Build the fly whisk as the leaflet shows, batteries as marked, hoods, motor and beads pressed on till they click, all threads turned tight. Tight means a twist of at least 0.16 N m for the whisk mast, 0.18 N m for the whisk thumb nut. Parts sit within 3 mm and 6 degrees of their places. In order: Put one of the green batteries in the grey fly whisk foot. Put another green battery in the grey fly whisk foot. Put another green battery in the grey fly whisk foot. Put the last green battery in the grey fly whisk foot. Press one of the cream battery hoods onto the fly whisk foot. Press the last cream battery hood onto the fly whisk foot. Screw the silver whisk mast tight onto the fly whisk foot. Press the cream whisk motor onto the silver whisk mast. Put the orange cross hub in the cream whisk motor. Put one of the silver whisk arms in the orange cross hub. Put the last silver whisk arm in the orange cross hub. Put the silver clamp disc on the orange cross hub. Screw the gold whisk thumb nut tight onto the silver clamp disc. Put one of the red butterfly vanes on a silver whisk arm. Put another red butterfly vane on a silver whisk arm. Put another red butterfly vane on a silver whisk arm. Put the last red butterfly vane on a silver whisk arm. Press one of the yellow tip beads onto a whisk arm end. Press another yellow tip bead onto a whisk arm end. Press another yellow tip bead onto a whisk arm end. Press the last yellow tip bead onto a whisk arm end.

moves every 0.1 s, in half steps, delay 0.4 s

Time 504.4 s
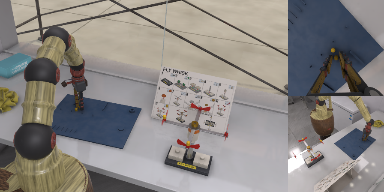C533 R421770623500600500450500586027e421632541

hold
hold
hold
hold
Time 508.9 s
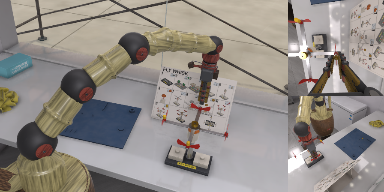C533 R580710557499600499532501595012e495616498

hold
hold
hold
R494496499
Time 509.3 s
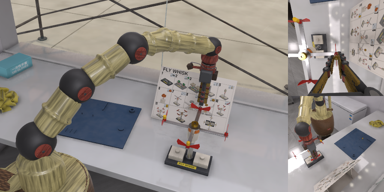C533 R580710557500600500532500595012e495616497

R492496500
R492496500
hold
hold
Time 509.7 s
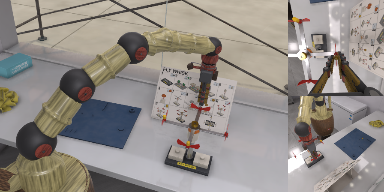C533 R580710557500600500532500595012e495616497

hold
R497504497
R497512497
R497514497
R496510499
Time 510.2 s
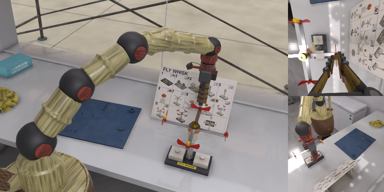C533 R579710557500600500532500595012e495616497

hold
hold
hold
hold
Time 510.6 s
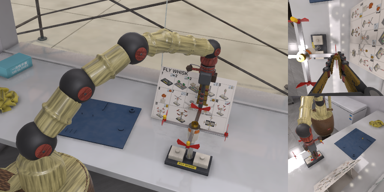C533 R579713557499600500532501595012e495617498

R496502499
R496510499
R497514497
R497512497
R497512497
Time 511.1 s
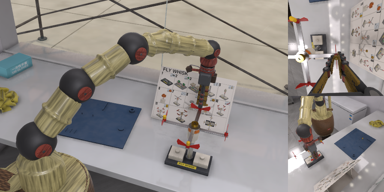C533 R579713557500600500532500595012e495617498

R496512499
hold
hold
R494506499
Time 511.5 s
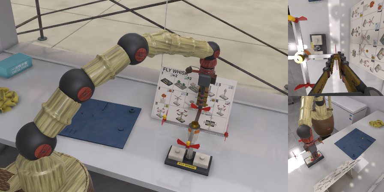C533 R579715557500600500532500595012e495617498

R494500499
R494494499
R494490499
hold
R496490499
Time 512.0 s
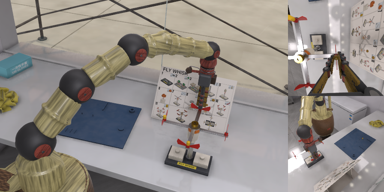C533 R579715557500600500532500595012e496618498

hold
R496490499
R496490499500500500511
hold
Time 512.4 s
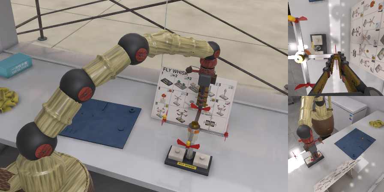C533 R579715557500600499532501595012e495617498

hold
hold
hold
hold
hold
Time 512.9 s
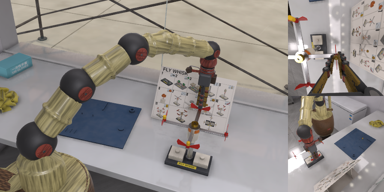C533 R579714557500600499532501595016e495617498

hold
hold
R494470499
R485446501500498500503
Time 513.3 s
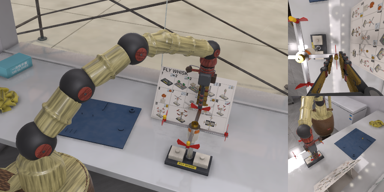C533 R579714557499600499532501595024e495617498

R458434512502494499500
R422448524500490500500
R399474535500486500500
R392502537500484500500
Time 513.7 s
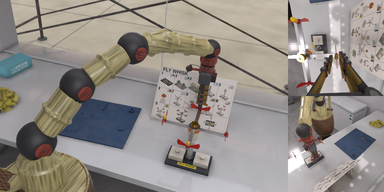C533 R579711557500600499532501595024e495617498

R394522536500484502500
R396530536500484502500
R396534536500484502500
R394532536500486500500
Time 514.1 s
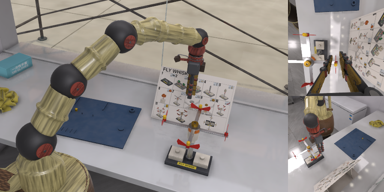C533 R563703563500600500524500597027e485606497

R394532536500486500500
R394534536502484500500
R396534536501484502500
R397534534501484502500
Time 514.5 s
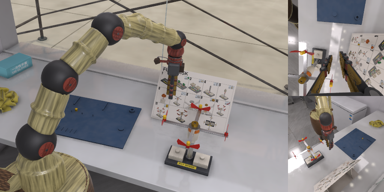C533 R541710571500600499513501599027e474601500

R396534536500484500500
R394534536500486500500
R394534536502486500500
R397534534501484502500
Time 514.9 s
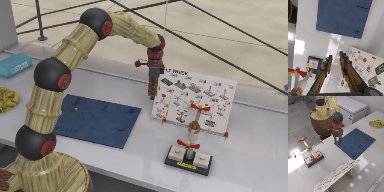C533 R519718579500600500502500600027e465599503

R399534535501484502500
R399534535501484502500
R397536534500484500500
R396534536500486500500
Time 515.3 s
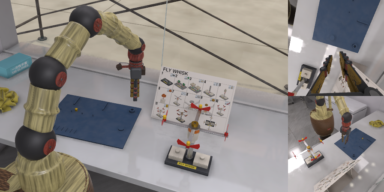C533 R497726587501600500491500600027e455599508

R398534537501486502500
R401532535501484502500
R401534533502484500500
R399534535502484500500
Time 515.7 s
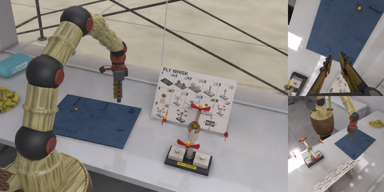C533 R476734595501600499479501598027e447601514

R399532535501484502500
R399532535501484502500
R401534535501486502500
R401534535501486502500
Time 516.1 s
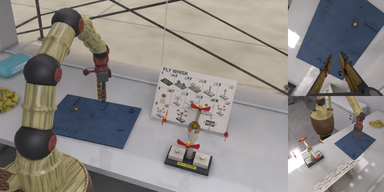C533 R454742603501600499468501595027e438606521

R405536534502486500500
R414536530502486500500
R439532520501490502500
R467524510
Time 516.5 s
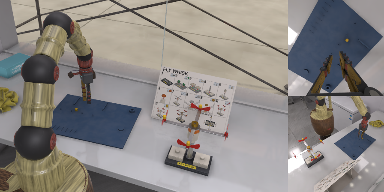C533 R433750611500600499458501591027e427612528

R487514503503498503500
R496506499
hold
R500498498500500500500
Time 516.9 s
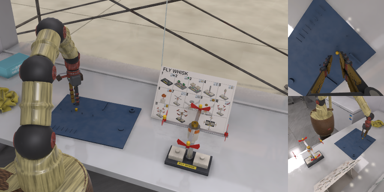C533 R417758617501600499451501587027e419620534

hold
hold
hold
hold
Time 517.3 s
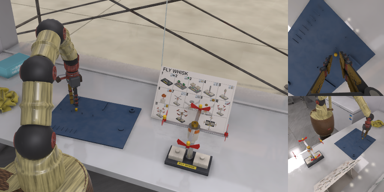C533 R415760617500600500450500587027e418622535

R503496495
R507496496
R507496496
hold
hold
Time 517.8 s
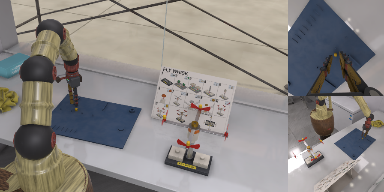C533 R415760617500600500450500587027e418622535

hold
R500518498
R500540498
R500546498
R500532500
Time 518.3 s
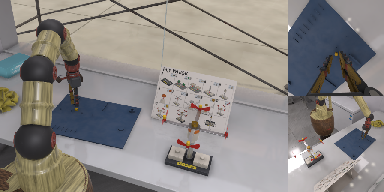C533 R416760617500600500450500587027e418622535

R500518498
R501508496
hold
Re500508516
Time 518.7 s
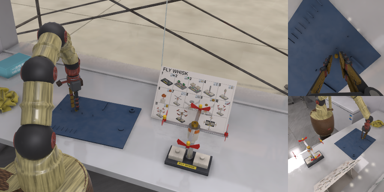C533 R416767617500600499450500587027e418626538

R500498498500500500480
hold
hold
hold
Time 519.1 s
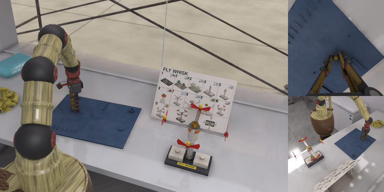C533 R416770617500600500450500587027e418628539

hold
hold
hold
hold
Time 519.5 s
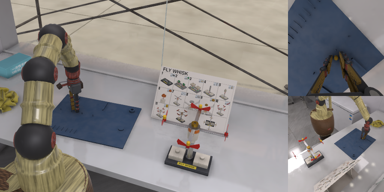C533 R416770617500600500450500587027e418628539

hold
hold
hold
hold
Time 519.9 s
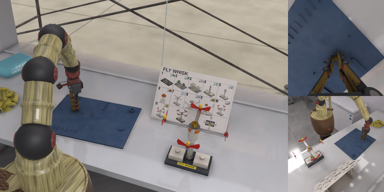C533 R416770617500600500450500587013e418628539

R503466497
R505436495
R513404491
R521394482500498500500
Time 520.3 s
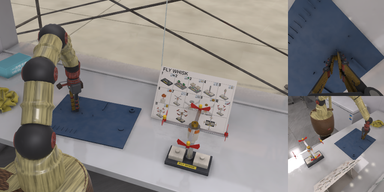C533 R416770617500600500450500587012e418628539

R536390478500496500500
R551400469498494500500
R567414461498492500500
R577426455498492500500
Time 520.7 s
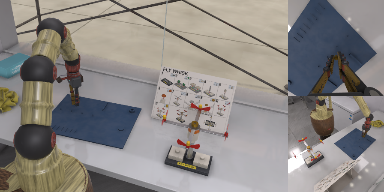C533 R418757616500600500450500586012e419620535

R587440449498492500500
R592454444498490500500
R597464441498488500500
R599470442498490500500
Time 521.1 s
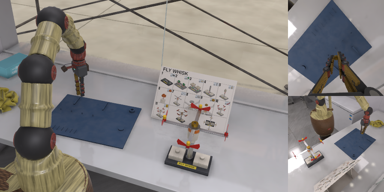C533 R429737610500600501446499584012e423606524

R601472442499490498500
R601474442499490498500
R599474442498488500500
R599472442498488500500
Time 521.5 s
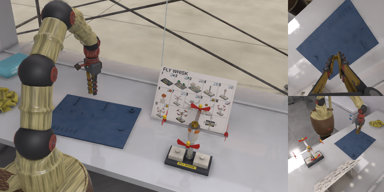C533 R448728599499600501439499580012e432597514

R599472442499490498500
R599472442499490498500
R599474442499488498500
R599472442500488498500
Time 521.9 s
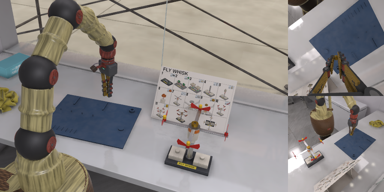C533 R468723588499600500433499575012e440593506

R599472442500490500500
R599472442498490500500
R598474444499490498500
R596474443499490498500
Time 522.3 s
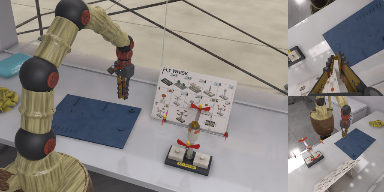C533 R489718576499600500428499569012e447589498

R596474443499488498500
R596472443499488498500
R596472445499490498500
R596472445498490500500
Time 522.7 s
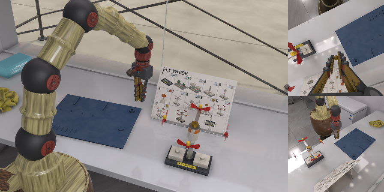C533 R510713564499600501423499563012e455588492

R596472445500490500500
R594474443500490498500
R594472443499488498500
R592472442499488498500
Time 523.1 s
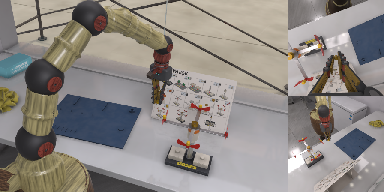C533 R530707553499600500418499557012e462588487

R593470447499490498500
R594472445499490498500
R594472445500490498500
R594474445500490498500
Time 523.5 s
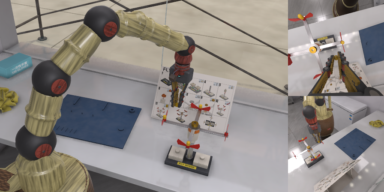C533 R551702541499600500413499550012e472590483

R594476445500490498500
R594484445498488500500
R592502444499488498500
R589522446499490498500
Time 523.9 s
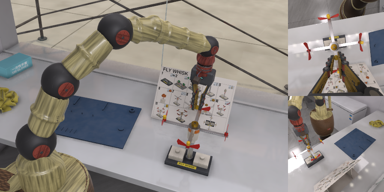C533 R572697530499600500410499543012e482595480

R571548456500492498500
R551566469500494498500
R525564483
R505546495
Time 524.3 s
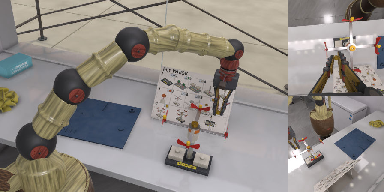C533 R592696518499600500407499536012e495604478

R496522499
R494510499
hold
R498500500
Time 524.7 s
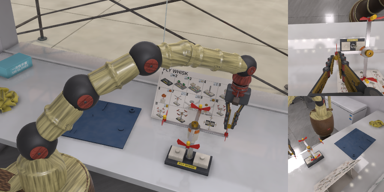C533 R602709512499600500405499532012e505615476

hold
hold
hold
hold
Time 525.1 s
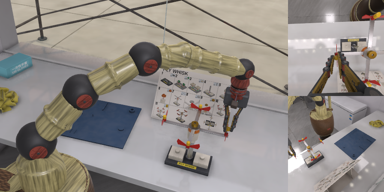C533 R602712512500600500405500532012e505615476

R494496499
R492496500
R492496500
hold
hold
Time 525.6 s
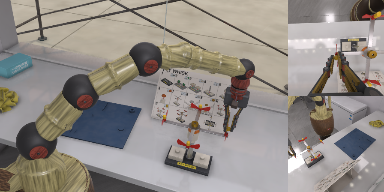C533 R602712513499600500405500532012e506616476

hold
R497504497
R495510497
R494512499498500500500
R496504499
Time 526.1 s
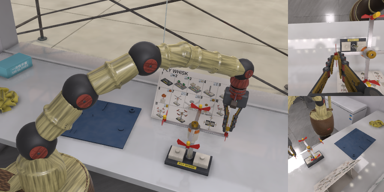C533 R601712513499600500405500532012e505615477

R496500499
hold
hold
hold
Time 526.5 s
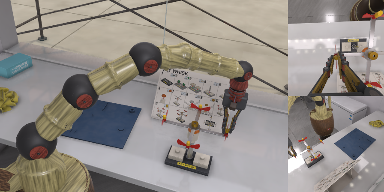C533 R601714513499600499405500532012e505616477

R496502499
R496510499
R496514499
R496512499
R496512499
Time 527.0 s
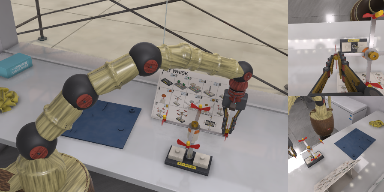C533 R601715513500600499405500532012e505616477

hold
R494510499
hold
hold
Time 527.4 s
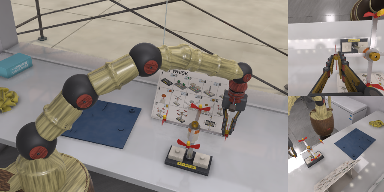C533 R601716513500600499405500532012e506616477

R494506499
R494500499
R494494499
R495490497
R495490497
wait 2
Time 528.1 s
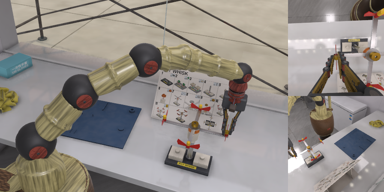C533 R601716513500600499405500532012e506617477

R496490499500500500511
hold
hold
hold
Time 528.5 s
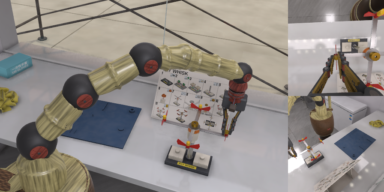C533 R601716513500600499405500532012e505616477

hold
hold
hold
hold
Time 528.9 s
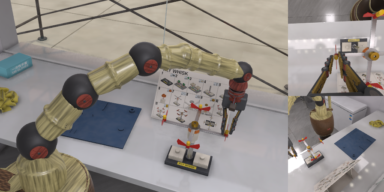C533 R601715513500600499405500533022e505616477

hold
R495478497
R497460497500500500540
R496440499500500500540
R494434499500500500540
